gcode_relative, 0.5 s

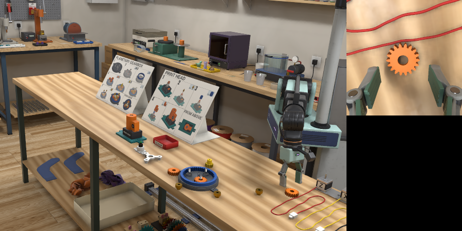R 162 617 47, -8 13 -99, 85 53 0, 62. Base. Camera 504 1917 707, 8 -94 -32, -99 -10 5

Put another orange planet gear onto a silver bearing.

G91 G1 X-2.0 Y1.0 Z-27.7 A0.0 B0.0 C-0.5 S62.1
